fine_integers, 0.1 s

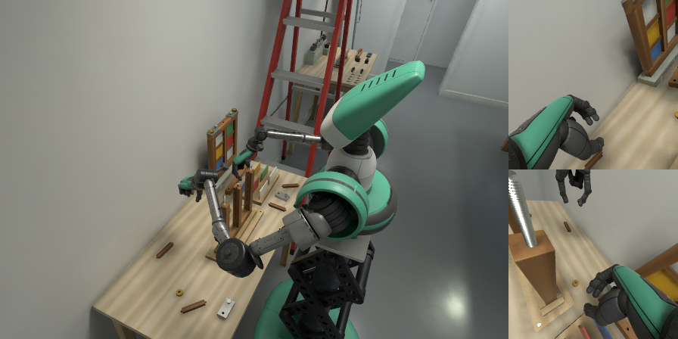R 467 -182 176, -24 12 -96, 83 54 -14, 17, tips 15 31 124, 24 63 126, 6 63 125, -10 40 66, -21 39 59. L 560 89 234, 5 -4 -100, -95 32 -6, 30, tips 15 -24 124, 24 -69 125, 6 -70 125, -10 -40 66, -21 -39 59. Base. Camera -33 886 1158, 30 -72 -62, -90 -43 5
46708,-18152,17621,-13956,-25057,180,1670,1497,3091,12428,2380,6251,12554,610,6271,12529,-962,4037,6605,-2142,3924,5944,55996,8936,23372,-18203,25342,-1026,3016,1490,-2426,12435,2420,-6923,12531,596,-6961,12506,-989,-4014,6582,-2148,-3869,5944,0,0,0

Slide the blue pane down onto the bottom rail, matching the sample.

47136,-19773,15560,-16160,-24498,71,1677,1463,3098,12412,2396,6265,12581,588,6295,12538,-965,4037,6609,-2114,3946,5929,58218,11039,19336,-18957,24760,-1013,2989,1503,-2428,12436,2417,-6928,12529,593,-6966,12503,-991,-4014,6546,-2123,-3859,5938,7,5,1
